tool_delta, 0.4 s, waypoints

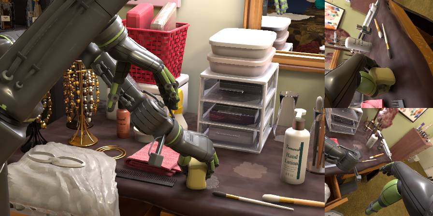R -36 297 902, 0 100 0, 95 0 32, 96, tips 15 -12 123, 21 106 124, 4 106 125, -13 107 122, -28 104 102. L 102 541 1098, 10 88 46, -99 7 9, 23, tips 15 -24 125, 21 -62 126, 4 -61 126, -13 -56 122, -28 -57 109. Camera 1410, 1 32 95, 100 -2 0

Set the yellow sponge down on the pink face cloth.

R500500500500500500500 L501466502500500500485t500496500i500502500m500501500r500501500l500500500
